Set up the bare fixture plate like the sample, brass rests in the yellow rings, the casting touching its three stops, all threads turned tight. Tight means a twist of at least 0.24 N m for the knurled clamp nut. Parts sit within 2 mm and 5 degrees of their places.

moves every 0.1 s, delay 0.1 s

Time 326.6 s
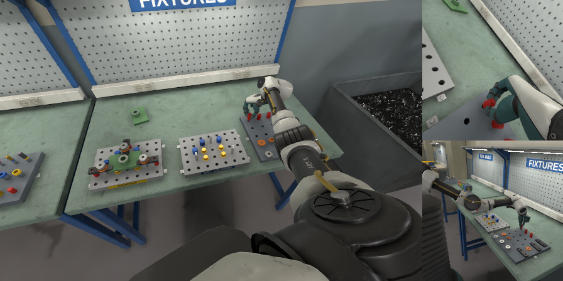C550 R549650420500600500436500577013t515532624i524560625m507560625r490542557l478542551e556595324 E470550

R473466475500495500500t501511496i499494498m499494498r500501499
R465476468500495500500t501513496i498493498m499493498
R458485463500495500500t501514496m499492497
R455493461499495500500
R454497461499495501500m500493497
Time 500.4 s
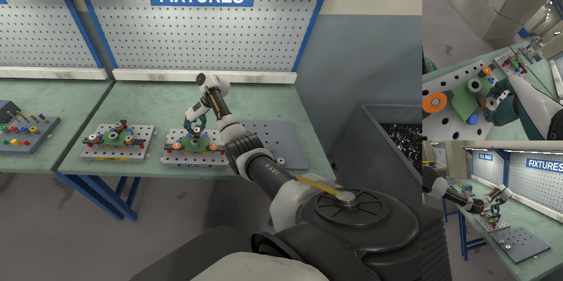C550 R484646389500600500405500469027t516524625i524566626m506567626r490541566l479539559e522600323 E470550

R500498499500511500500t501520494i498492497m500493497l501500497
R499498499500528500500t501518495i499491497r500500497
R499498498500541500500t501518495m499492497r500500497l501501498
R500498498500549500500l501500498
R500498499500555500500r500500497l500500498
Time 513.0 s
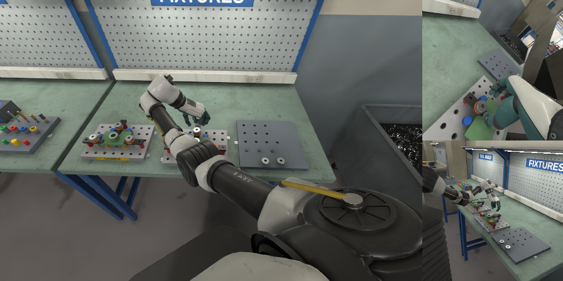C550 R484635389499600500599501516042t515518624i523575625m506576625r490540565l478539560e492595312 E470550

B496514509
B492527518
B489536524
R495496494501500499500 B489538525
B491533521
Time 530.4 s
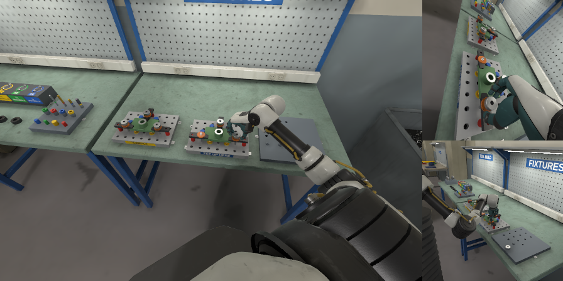C550 R528645381501600500418501558038t515520624i524574626m506574625r490540566l479539560e583606296 E470550

R499498500499454501500i500497500m500498500
R499498500500450501500t500505500i500493500m500495500
R499498500500447500500t500506500i500494500m500495500
R498498499500455500500t500506500i500493500m500495500
R498497498500473500500t500505500i500498500m500495500
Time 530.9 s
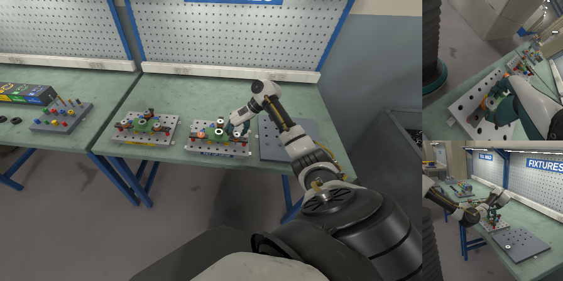C550 R528645381500600500403500475029t515525625i524568626m506569625r490540566l479539560e568604311 E470550

R500498498500488500500t500500499m500495500
Ri500501499m500494500
R500499499500511499500t499509498i500494499m500497499l500500499
R501499499500533499500t500515497i499491498m500496497r500500497l500500497
R501499499500549499500t500515497l501500497
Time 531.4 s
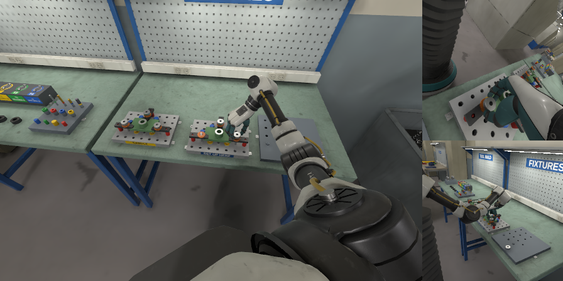C550 R528645381500600500405500469025t515525624i524565626m506565626r490540566l479539559e562603315 E470550

R501498498500552500500t502515497i498492498m500495498r500500497
R500498498501550500500t504516496i498490497m500492497r500500497l501501498
R499498499501548500500t505517496i498489497m500491497l501500498
R498498499501547500500m500490496r500500497l500500498
R499498499501547500500r499500497l500500498
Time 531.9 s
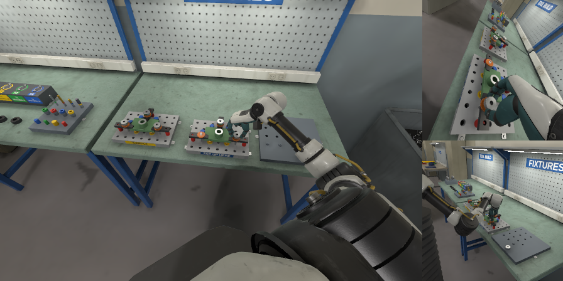C550 R528645381500600499415501553024t514527624i524566626m506566625r491540561l479540555e582604299 E470550

R499498498501549500500t504518495i498488497m500492497l500500498
R499498498501552500500r500501498l500501498
R499498499500554500500
R499498499500556500500
R499499499500558499500i498488496r499501499l500501499
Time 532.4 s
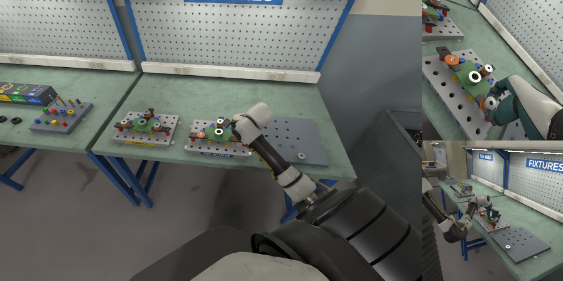C550 R528645381499600500488500599024t515527624i524566626m506566625r490541558l479540552e570619289 E470550

R498499499500559498500
R498498499500560498500
R498498499500556499500t504518495r500501499l500501499
R499498499500537499500
hold
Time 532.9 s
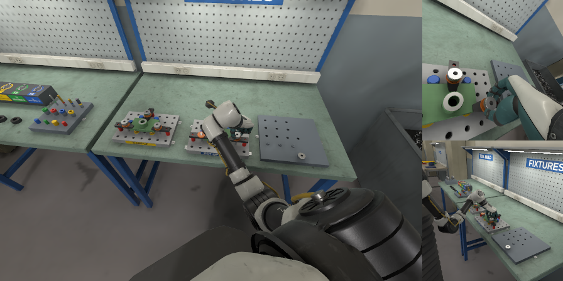C550 R529645381499600500576500565023t515527624i524565626m506565625r490542556l478542551e536626292 E470550

hold
hold
R499498499500503500500t502509498i499494499m500496499
R499498499500502500500t499500500i500499500m500501500
R499498499500482500500t500498500i500502500m500502500
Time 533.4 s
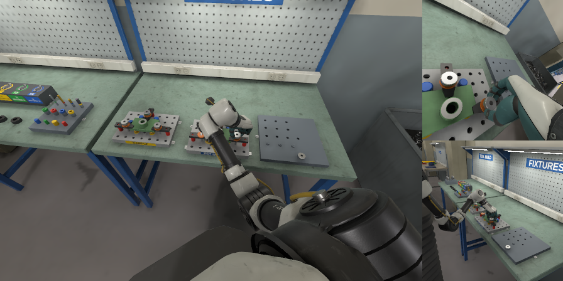C550 R529645381500600500581500559024t515526625i525566626m506566626r490542556l478542551e532625294 E470550

R499498499500458500500t500496500i500504500m500504500
R500498499500444500500t500493499i499508499m500507499r500499502l500499501
R500498499500441500500r500497503l501498505
R500498498501441500500t500498500i499504500m500503500r500498506l500499503
R499498498501443501500r500499504l501498505
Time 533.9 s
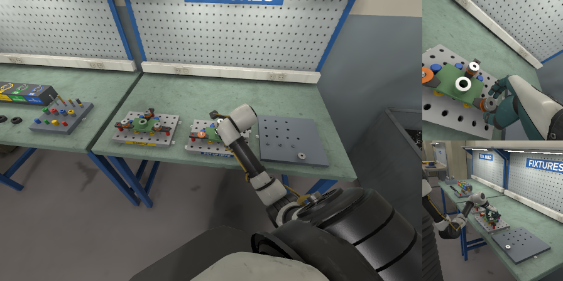C550 R528645382500600500516500599040t514519624i524574625m506574625r490540559l478541554e551626289 E470550

R498498498500444501500i500499500r500500503l500500503
R498498499500445500500r500500502
R499498500500449501500r500500502l500500502
R499498500500453501500r500500502
R500498500499454501500t500501500r500500502
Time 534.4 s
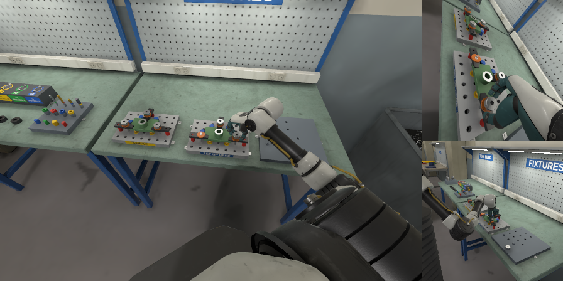C550 R528645381500600500429500570039t515520624i524573625m506573625r490540564l478540558e581609294 E470550

R500498500499454500500r500500502l501500501
R500498500500453500500t500502500i500499500m500499500l501499501
R499498500500451501500t500505500i500495500m500495500
R499498500500447501500t500505500m500495500
R498498499500455500500t500505500i500495500m500495500
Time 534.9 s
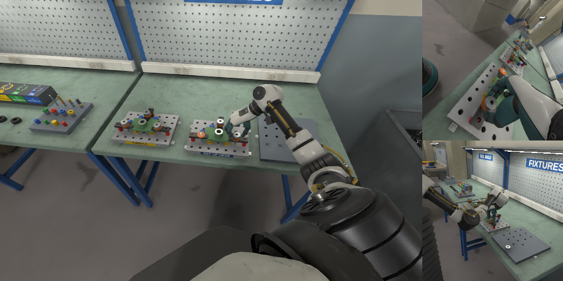C550 R528645381500600500400500494032t515523624i524570625m506570625r490540566l479539560e574604307 E470550

R498498498500472500500t500505500i500495500m500495500
R499498498500488499500t500500499i500495500m500495500
R500498498500496499500i500499500m500495500
R501498498500511499500t500507498i499498499m500499499
R502499499500534499500t501515497i499496498m500497498r500501498l500501498
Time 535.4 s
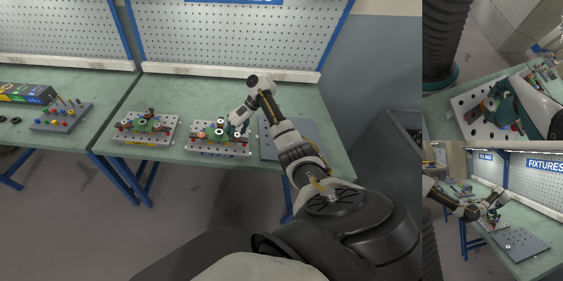C550 R528645381500600500409500459027t515523624i524566626m506565626r490540566l479539560e560603316 E470550

R502499499500549500500t502521496i499492498m500494497r500500497l501500497
R501498498500553500500i499491498m499491497r500500497l501500497
R499498498500550500500t503517496r500500497l501500497
R498498498501548500500t504516496i498489497m499490496r500500497
R498498498501546501500m500490496r500500497l500500498
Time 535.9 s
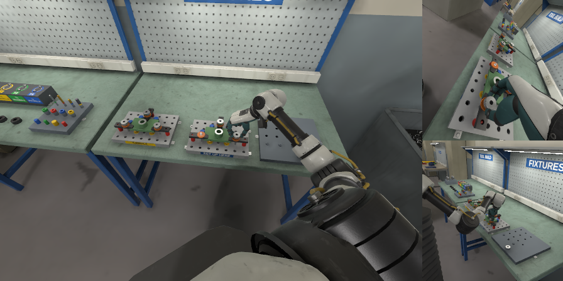C550 R528645381501600499408501539024t514528624i524567626m506566626r490540562l479539556e579604302 E470550

R498499498501547501500r500500497l500500498
R498499498500550500500
R498498498500551500500r500501498l500501498
R498498499501554500500
R498498499501556499500
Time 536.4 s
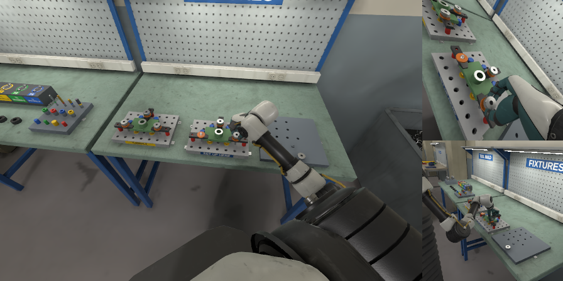C550 R528645381499600499468501595024t514527624i523567625m506566625r490540558l479540553e576614291 E470550

R498498499500559499500r499501499l500501499
R498499499500559499500
R498499499500560499500
R498498499500556499500t502513497i499492498m500493498r500501499
R498498499501540499500t501504499i500497499m500498499r501500500
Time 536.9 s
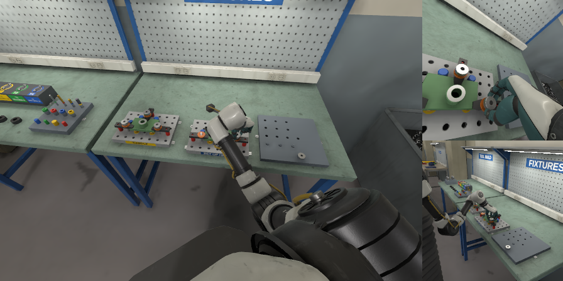C550 R528645381499600500565501576024t515527625i523567625m506566625r490541557l478541552e541627291 E470550

R499498499501516499500t500499500i500501500m500501500
R500498499500484499500t501497500i500503500m500503500r500499501
R500498499500458500500t501495500i500505500m500505500
R500498499500444500500t501494500i500506500m500506500r499499504l500499504
R500498499501442500500t501496500i500504500m500504500r500499504l500499503
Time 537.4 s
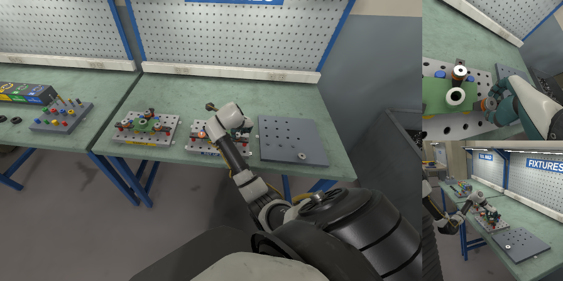C550 R529645381500600500554500584033t514522625i524571625m506571626r490540558l478541552e539627291 E470550

R500498499501442500500i500501500l501497504
R499498498500443501500r500501504l501498503
R498498499500444501500t500501500
R498498499500446501500r500501503l500500502
R499497499500448501500r500500502
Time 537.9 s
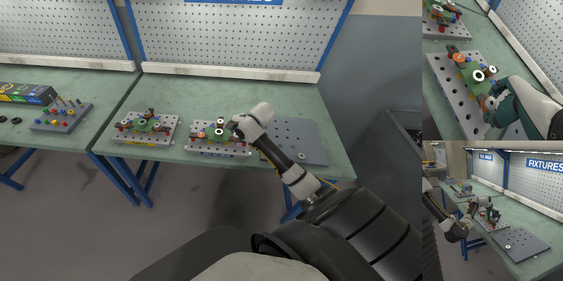C550 R528645381501600500457500590038t515520625i524573625m506573626r490541564l479538557e573617290 E470550

R499497500500453501500l500500501
R499498500500454501500l500501501
R499498500500454500500r500500501
R500498500500453500500t500502500i500499500m500498500
R499498500500451501500t500506500i500495500m500494500l500500501
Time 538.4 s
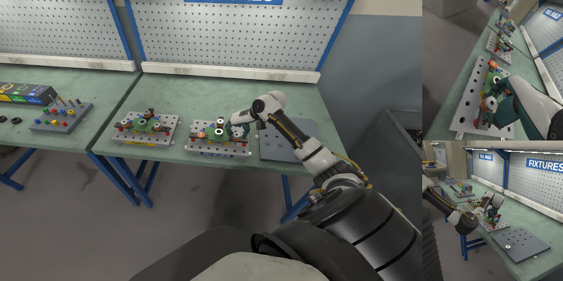C550 R528645381501600500404501528038t515521625i524573625m506573626r490540566l479539559e581604301 E470550

R499498500500448500500i500495500
R498497499500455500500t500505500i500495500m500494500
R498497498499471500500t500505500i500495500m500494500
R499498498499487500500t500500499i500494500m500494500
Ri500497500m500499499
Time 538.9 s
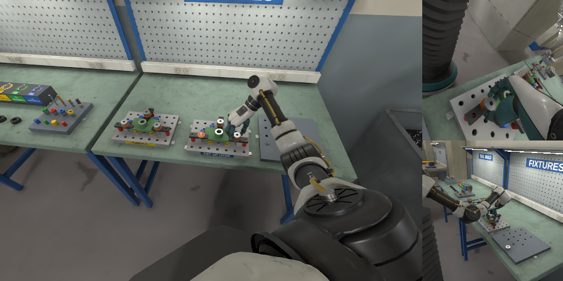C550 R528645381499600500408499460026t516525625i524566626m506565626r490540566l478539560e561603315 E470550

R501499499501512499500t499510498i499498499m500497498r500500499l501500499
R502499499501534498500t500518496i499496498m500495497r500500497l501500497
R502499499500549499500t501522495i499492498m500492497
R500499498500552500500t502519495i499490497r500500497l501500497
R499499498500551501500t502517495m500490496r500500497l501500497
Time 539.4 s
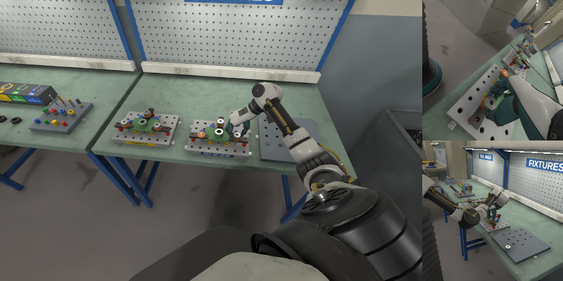C550 R528645381501600499400501505024t515528624i524567626m506566625r490540563l479539557e572604309 E470550

R499498498501548501500t503517495i498490497m500489496r500500497
R499498499501546500500r500500497l500500498
R498498499500547500500r500500497l500500498
R498499499500549500500
R499499499501551500500
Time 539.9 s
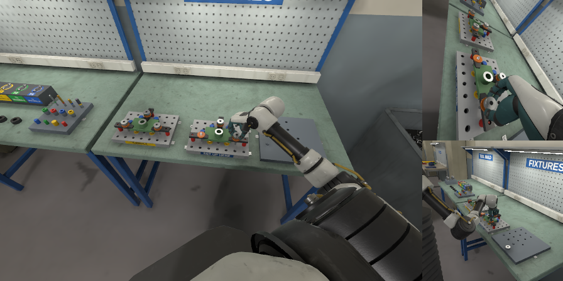C550 R528645381500600499438500578024t515527624i524566625m506565625r491540559l479539553e582607295 E470550

R499498499501553499500r499501498l500501499
R499498499500557499500
R499499499500558499500
R499499499500560499500t503518495m499491497r500501499l500501499
R499498499500560499500
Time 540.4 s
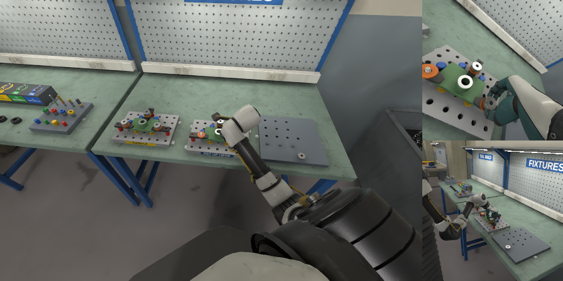C550 R528645381499600500528500596024t515527624i524566625m506565625r490541557l479540552e555625288 E470550

R498498499500556499500
R498498499500536499500r500502499l500501499
R499498499500515499500
hold
R499498499499501499500
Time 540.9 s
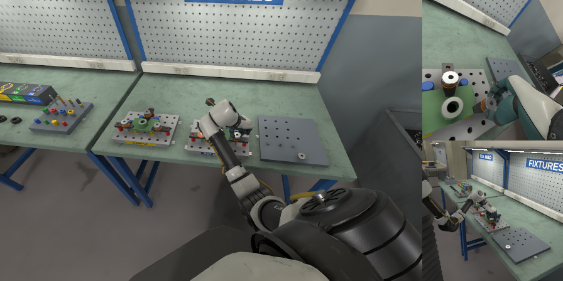C550 R529645381499600501580500561024t515527624i524566625m505565625r490543556l478542551e533625294 E470550

R499498499
hold
R499498499500502500500t502509498i499495499m500495498
R499498499501504500500t501500500i500500501m500499500
R499498499500492500500t500498500i500502500m500502500
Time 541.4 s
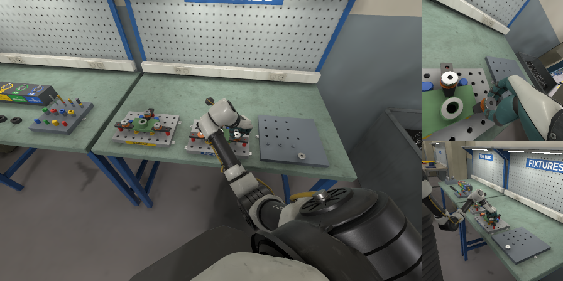C550 R528645381500600500581500559024t515526625i524566626m505565626r490543556l478542550e532625294 E470550

R499499499500468500500t500496500i500504500m500504500
R500499499500450500500t500494499i500507499m500508499r500499502l500499501
R501498498500442500500t500495500m501507500r500497504l501498505
R500497498500442501500t500498500i500503500m501504500r500499505l500499504
R499498499500442501500m501500500r500499503l501498504
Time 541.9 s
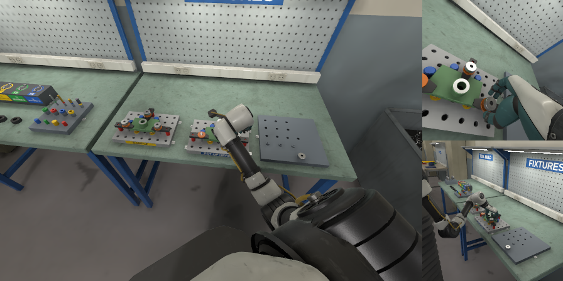C550 R529645381501600500526500597039t515520624i524573625m506574625r490541559l478540553e548627289 E470550

R499498499500443501500r500500502l501499504
R499498499500445501500r500500502l501499504
R499498499500447501500r500500502
R499498499500451501500r500500502
R499497500500453501500r500500502l500500501
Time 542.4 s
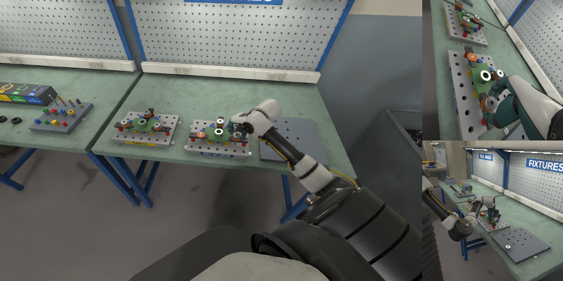C550 R528646381501600499435501576038t515520624i524574626m506573625r490541563l479539559e580611293 E470550

R499497501500454501500r500500502
R500498501500454501500
R500499500500453500500t500505500i500494500m500495500r500499502
R499498499500449500500
R498498499500448500500t500505500i500494500m500495500
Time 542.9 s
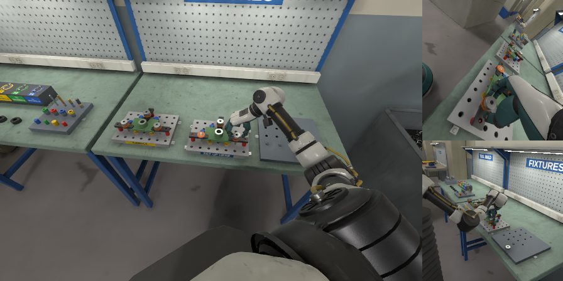C550 R528646381501600500400501504033t515523624i524570626m506571625r490540566l479539559e576604305 E470550

R498497499500462501500t500504500i500494500m500495500
R499497498499480500500t500504500i500494500m500495500
R500498498t499500500i499498500m500495500
R501499498500502499500t499505499i499496499m500498499
R501499499501522499500t500513497i499494498m500496498r500500498l500501498
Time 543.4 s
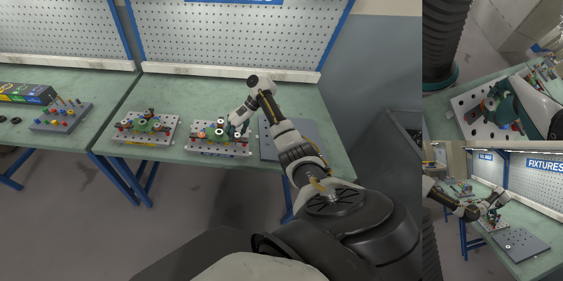C550 R528645381499600499409499459027t516523625i524566626m506565626r490540566l479539559e560603316 E470550

R501499499501543499500t501520495i499491497m500494497r500500497l501500497
R501499498500552500500t502519495i498490497m499492497r500500497l501500497
R501498498500552501500r500500497l501501497
R500498499500550500500m499491496r500500497l501500498
R499498499500547500500t504516495r500500497l500500498
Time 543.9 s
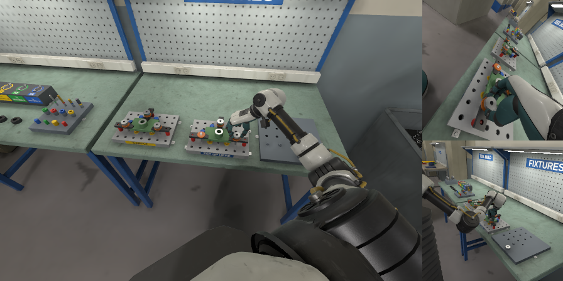C550 R528645381500600499405500531024t514527624i524565626m506566626r490540562l479540555e578604304 E470550

R499498499501546500500r500500497l500500498
R499498499501548500500
R499498499501551500500r500501497l500501498
R499498499501554500500
R499498499500555499500
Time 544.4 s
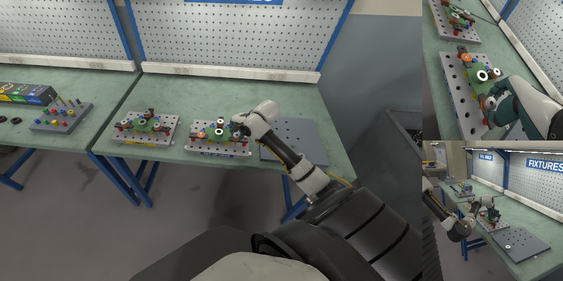C550 R528646381499600500460500592024t515526624i524565626m505566625r491540558l479540552e578612291 E470550

R499498499500557499500i498489497r499501499l500501499
R499498499500559499500
R499498499500559499500
R499498499500560499500m500493498r500501499
R499498498500549499500t502509498i499495499m500496499
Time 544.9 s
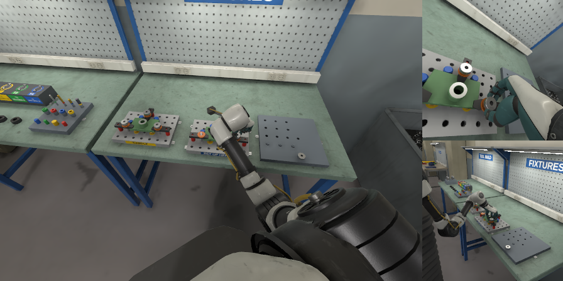C550 R529646381499600500556501583024t515526624i524565626m505565625r490541557l478541551e544627289 E470550

R499497498500530499500t501500500i500501500m500501500r500499500
R499498499500501499500t500498500i500502500m500502500r500499501
R500498499500470499500t500496500i500504500m500504500
R500498498500450500500t500494500i500508500m500506500r500500502l500499501
R500498498500442500500t500494500m501505500r500500504l501497503
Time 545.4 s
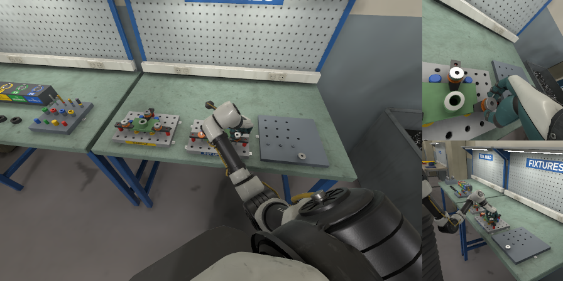C550 R529646381500600500562500578031t515523624i524569626m505569625r490541557l478541551e536626292 E470550

R500498499500441500500t500498500i500503499l500498505
R499498499500442500500r500500506
R498497499500443501500l500500502
R498497499500445501500t500501500r500500504l501500502
R499498499500447501500
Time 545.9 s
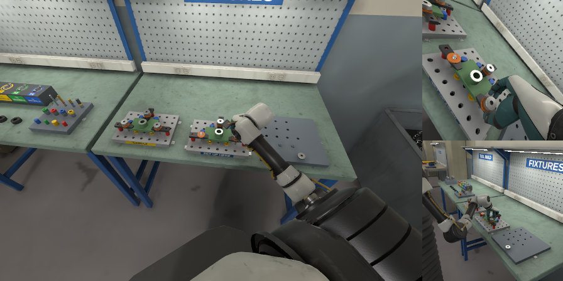C550 R528646381501600499466501594039t515520624i524573625m506573625r490540564l478539556e570619289 E470550

R499498499500450501500l500500502
R499497500500453501500l500500502
R499497500500455501500
R499498500500454501500
R499498500500452501500t500504500i500496500m500495500
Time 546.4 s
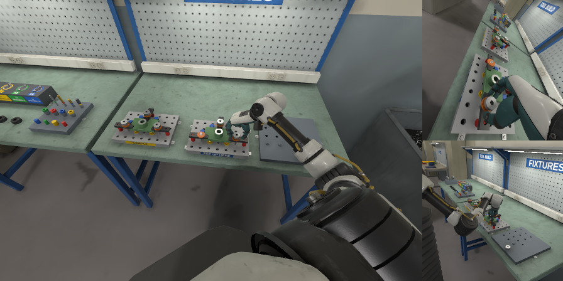C550 R528646381501600500407501536038t515520624i524573625m506573625r490541566l479539559e581604300 E470550

R499498500500449500500
R498498500500449500500t500504500i500496500m500495500
R498498499500463500500t500504500i500496500m500495500
R498497498499481500500i500496500m500495500
R500498497t500499500i500496500m500495500
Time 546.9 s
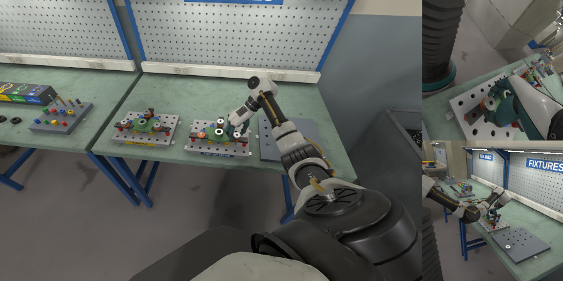C550 R528646381500600500408500462028t515524624i524568625m506566625r490541566l479539559e562604315 E470550

R501498498500502500500t500501500i500501500m500499500
R501499499501522499500t501508499i499499500m500498499
R502499499500542499500t501515497i499496499m500495498r500500497l501500498
R501499498500551500500t502518495i499492498m500492496
R500498497500551500500t502516496i499491498m499490496r500500497l501500497
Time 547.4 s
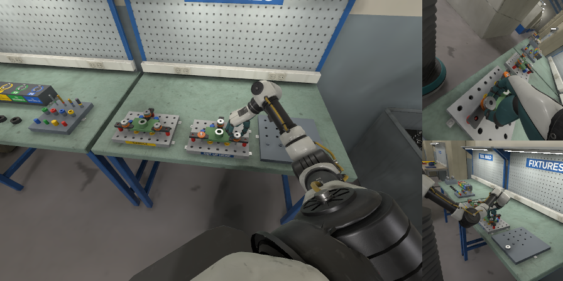C550 R529646381501600500400501496025t514527624i524567625m506566626r490541564l479539558e569604310 E470550

R499498497500549500500t503516496i499490498m499489496r500500497l501500497
R498498497501548501500
R498498498501547501500t504516496r500500497l500500498
R498498498501548500500r500500497l500500498
R498498498500550500500
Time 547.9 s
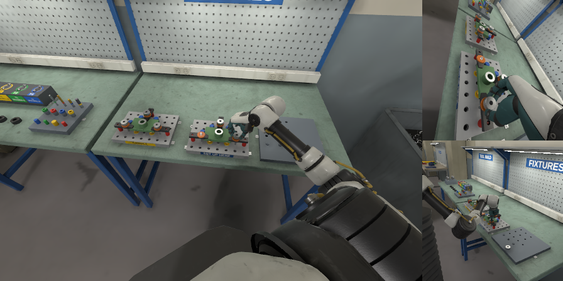C550 R528646381500600500431500572024t513527624i524566626m506565625r490540560l479539554e583606295 E470550

R498498498500553500500r500501497l500501498
R498498498500555500500
R498498498501558499500
R498498499500559499500
R498498499500559499500t505517495i498491497r499501499l500501499
